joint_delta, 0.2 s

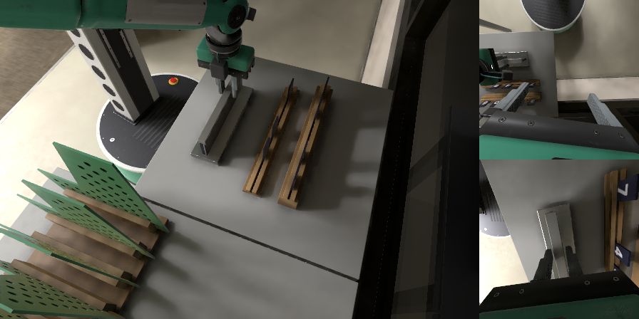R joints 115 25 -124 113 -76 61 -26, 504 -91 76, -1 1 -100, 98 22 -1, 25. L joints 97 35 -64 110 -73 115 -99, 482 138 318, 0 0 -100, 0 100 0, 110. Torso joints 505. Camera 808 -466 593, -30 39 -87, 83 56 -3

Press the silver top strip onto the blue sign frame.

R500500500500500500500520
